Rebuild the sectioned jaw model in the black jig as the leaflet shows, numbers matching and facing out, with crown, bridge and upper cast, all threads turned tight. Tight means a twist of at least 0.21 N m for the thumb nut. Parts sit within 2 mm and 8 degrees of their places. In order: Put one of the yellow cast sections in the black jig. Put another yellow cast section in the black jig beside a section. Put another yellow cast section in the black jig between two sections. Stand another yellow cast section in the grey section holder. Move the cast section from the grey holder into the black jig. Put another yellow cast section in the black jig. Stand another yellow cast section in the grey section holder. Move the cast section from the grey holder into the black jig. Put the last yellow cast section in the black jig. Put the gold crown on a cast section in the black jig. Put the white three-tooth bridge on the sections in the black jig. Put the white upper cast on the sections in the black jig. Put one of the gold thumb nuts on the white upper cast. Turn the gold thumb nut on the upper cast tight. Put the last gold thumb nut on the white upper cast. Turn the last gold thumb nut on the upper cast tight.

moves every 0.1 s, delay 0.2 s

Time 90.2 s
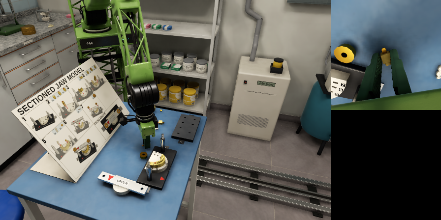C534 R480665423500600500470500595017e456503479

hold
hold
hold
R500492500
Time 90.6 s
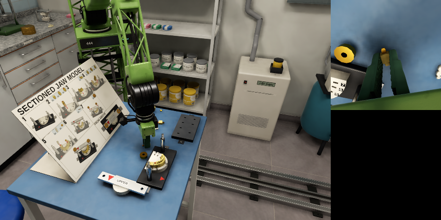C534 R480665423500600500470500595014e456503479

R499485501
R496483507
R493490513
R494500512
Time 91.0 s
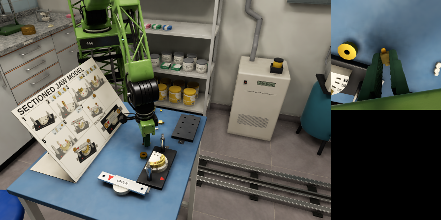C534 R480662423500600499470500595014e455501480

R496509507
R499515503501500500500
R500514501
R500508500
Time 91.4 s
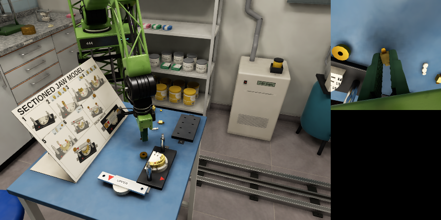C534 R477661428500600499470500595014e454498482

hold
hold
hold
R500499500
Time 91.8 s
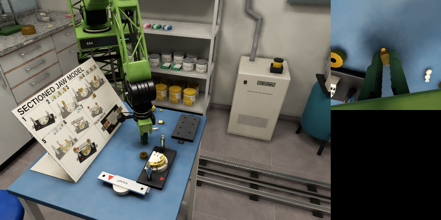C534 R477665428500600500470500595014e455501480

R500498500500500500514
R500498500
hold
hold
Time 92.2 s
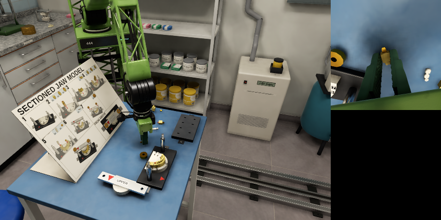C534 R477664428500600500470500595021e455500480

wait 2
R501490500
R501481500500499500500
R502479502502495500500
R502485503504491501500
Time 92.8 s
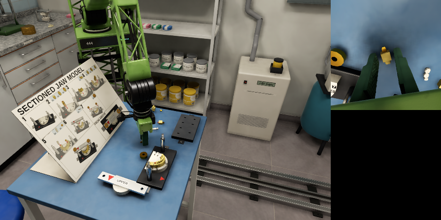C534 R477663428500600500470500595028e454499481

R502491502506487502500
R501494503507484503500
R500497503508483503500
R500496503508483503500
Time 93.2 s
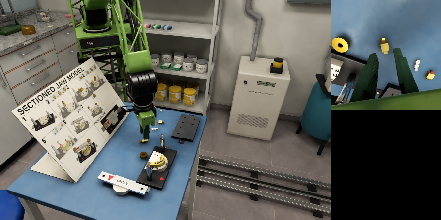C534 R478655429498600505458495591028e454495483

R500495503508483502500
R501494503508483502500
R501495502508483503500
R501494503508483503500
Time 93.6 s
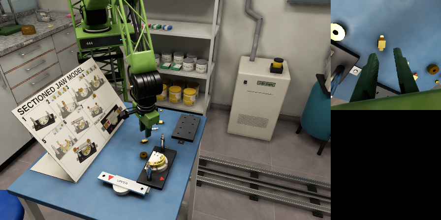C534 R478653430492599515437483576028e456498482

R501494503508483503500
R501493502507483502500
R502494502507483502500
R501495503508483503500
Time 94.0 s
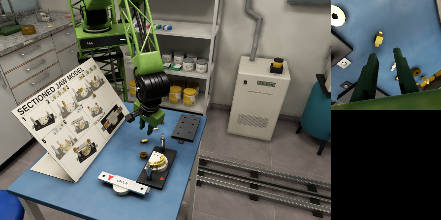C534 R479651431483596523421472555028e459500482

R501495502508484503500
R500495501508483503500
R500496501507483503500
R501497502507483503500
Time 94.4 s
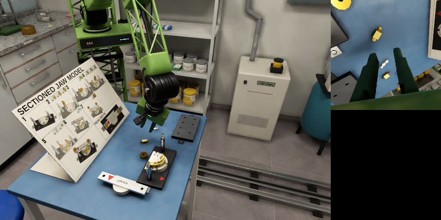C534 R479648432473592528411465530028e462503483

R500497502508483503500
R500497501508483502500
R500498501508483502500
R501498501507483503500
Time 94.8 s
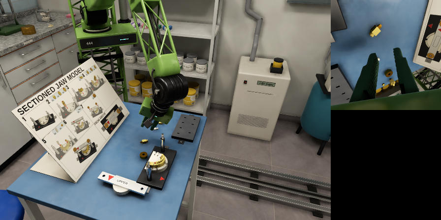C534 R479647433462588530409460503028e467506483

R501499500507483503500
R501499500508483503500
R500500500508484503500
R500500500507483503500
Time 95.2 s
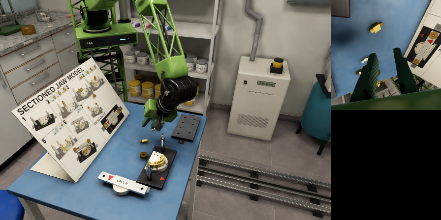C534 R480646433452583529413458475028e471509484

R501501500507483503500
R501501500507483503500
R501503499508483502500
R501502499508483502500
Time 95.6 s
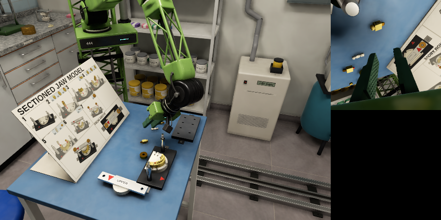C534 R480646433442578524424459449028e476512485

R501502499507483503500
R502503499507483503500
R502504499507483503500
R501505499507483503500
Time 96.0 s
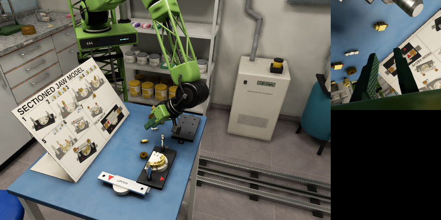C534 R480647433434573517441464428028e480515487

R501505499508483502500
R502505498508483502500
R502505498507483503500
R502505499507483503500
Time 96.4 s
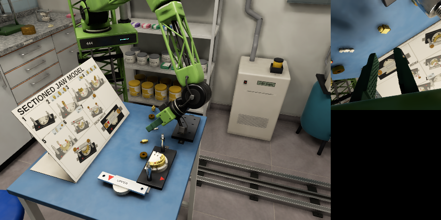C534 R481649432428569508463471412028e484517489

R502505499507483502500
R502505498507483502500
R503505498507483503500
R503506498508483503500
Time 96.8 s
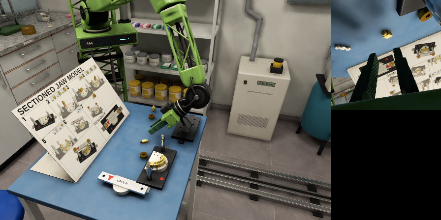C534 R482651431425566496488481403028e488517491

R503506498508483502500
R503506498507484502500
R503505499506486502500
R503504499505488502500
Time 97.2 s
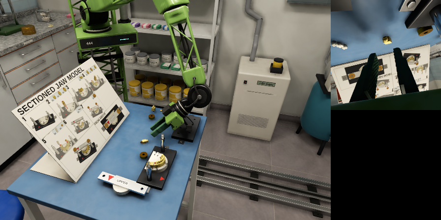C534 R483653430425565485513492401028e491518493

R501502500503493501500
hold
hold
hold
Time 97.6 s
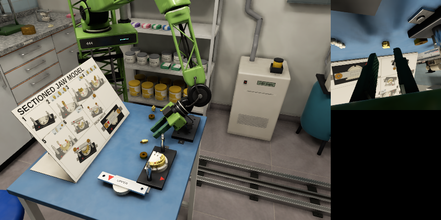C534 R484655430427564477530500405028e492517494

R492502497
R484506495
R480508494
R482509494
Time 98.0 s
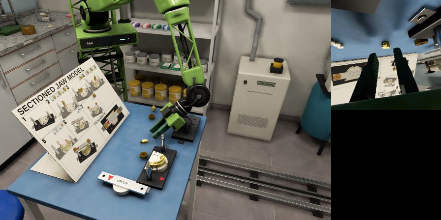C534 R482656429427564477530500405028e491517494

R488511496
R494513499500500500489
R498509500
R498503499
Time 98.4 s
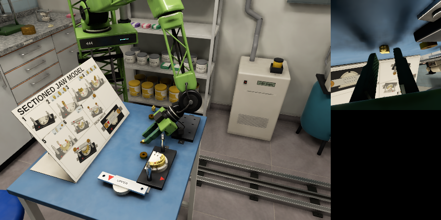C534 R475660427427564477530500405028e488519490

hold
R500500500500499500483
hold
hold
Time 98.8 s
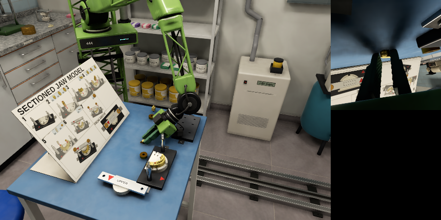C534 R475662427427564477530500405015e488521489

hold
hold
hold
R500490500
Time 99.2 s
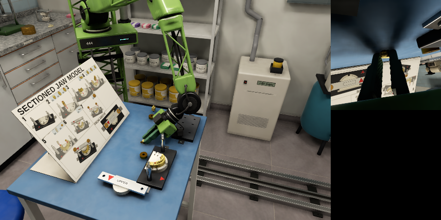C534 R475662427427564476531500405014e488521489

R500480500500501500500
R500474499498503499500
R500477498495505500500
R500483498491509500500
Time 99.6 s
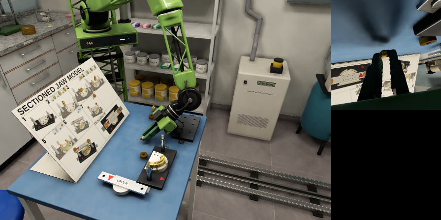C534 R475656427427564477530499405014e487518490

R500488499487512500500
R500489499486513501500
R500487499486513501500
R500485498486513500500
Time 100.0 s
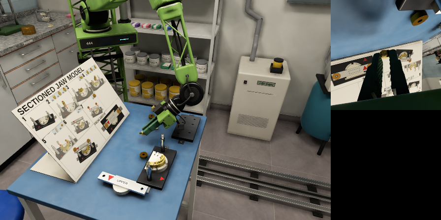C534 R475649427424561478516485402014e486513492

R500485498486514500500
R500485498486514500500
R500486499486513501500
R500485499486513501500
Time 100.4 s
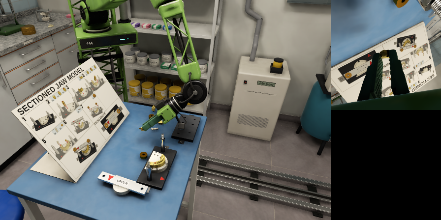C534 R475643426420557482496465407014e487513492

R501486499486513500500
R500486499486513500500
R500486499486513500500
R501487498486514500500
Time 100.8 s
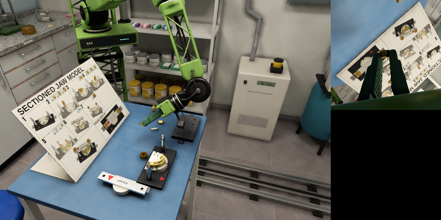C534 R475637425416553486479446418014e486512492

R501488498487514500500
R501489498487513500500
R501489498486513501500
R501490497486513501500
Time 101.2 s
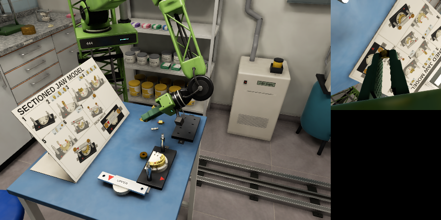C534 R475631425414551493464431437014e486512492

R501491497486513500500
R501491497486514500500
R502491497486514500500
R503492495486513500500
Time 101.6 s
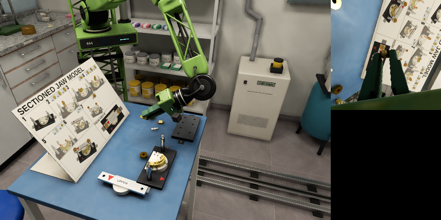C534 R476627424413550499454420461014e485513491

R504492494486513500500
R504492493486513500500
R504494492487513500500
R505495491487513501500
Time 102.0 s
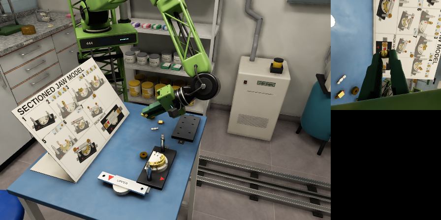C534 R477623421414550506449415488014e483514489

R505497491486513501500
R505500490486513500500
R505501490486513500500
R505503490486513500500
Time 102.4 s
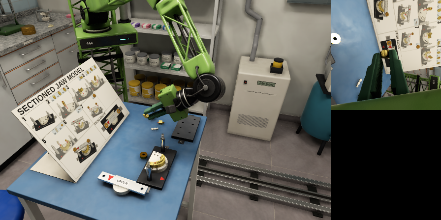C534 R479622418415552513450415516014e483518487

R505504491486513500500
R504505492486513500500
R505507492486513500500
R505508492486513500500
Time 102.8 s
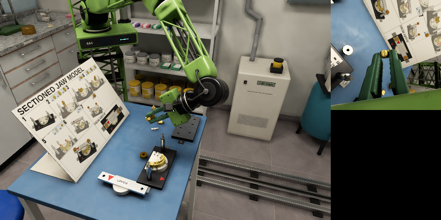C534 R482623414418555518456421543014e481524484

R504508493486513500500
R503509495486514500500
R503509495486514500500
R503510495486513500500
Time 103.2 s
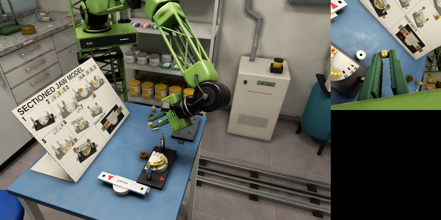C534 R484626410422559522467432566014e481529481

R503511496486513500500
R503512496486513500500
R502513496486513499500
R502514496486513499500
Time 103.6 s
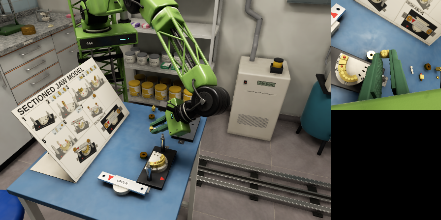C534 R485630408427564524483448584014e479533479

R503513497486513500500
R503514497486513500500
R503514497486513500500
R502513496486513500500
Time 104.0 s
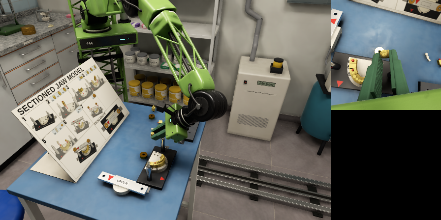C534 R486636407432569524500467594014e478535478

R503512497486513500500
R502511497486513499500
R502509497487512499500
R501511497490510500500
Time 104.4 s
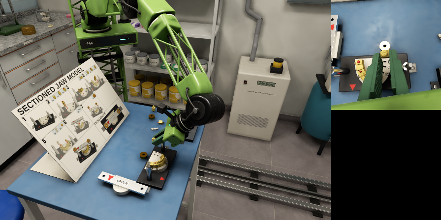C534 R487642406436574522520488597014e478536477

R502514498493506500500
R501518498
R500518499499501500500
R500513499
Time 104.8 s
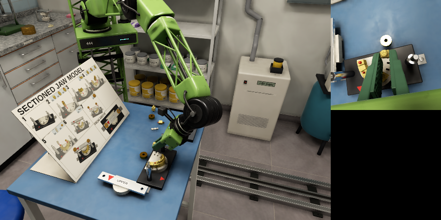C534 R488647404439577520532500595014e477537477

hold
hold
hold
R499503501
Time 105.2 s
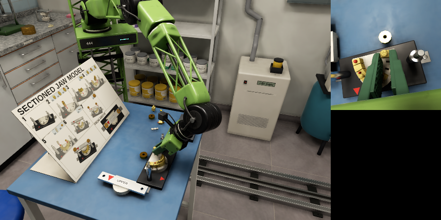C534 R488651404439577520532501595014e478541476

R499505501
R499506500
R500505500
R500503500
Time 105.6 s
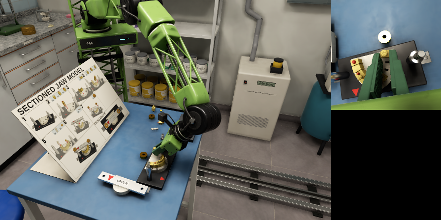C534 R487653404439577520532501595014e477542476

hold
hold
hold
R500503500
R500505500
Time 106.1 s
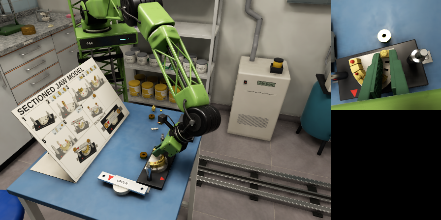C534 R487654404439577520532501595014e478543476

hold
R500499500500501500510
R500499500500500500508
R500500500500500500500
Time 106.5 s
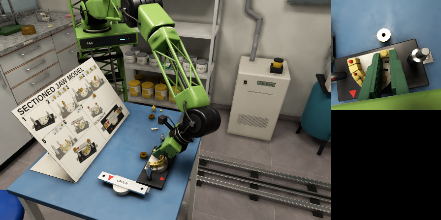C534 R487655404439577520532501595014e478544475

hold
R500500500
hold
hold
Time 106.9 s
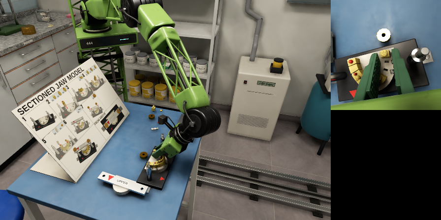C534 R487655404439577521533501595022e478544475

hold
R500490500
R501480499500499500500
R503478496500495499500
R505483493499491497500
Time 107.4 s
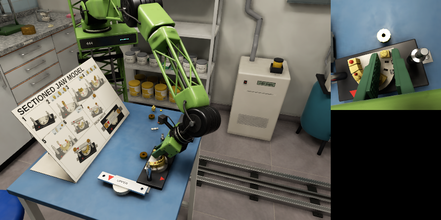C534 R487654404439576521533501595022e478542476

R506485491500487496500
R507485490500483495500
R508487489500481495500
R508486489500481496500
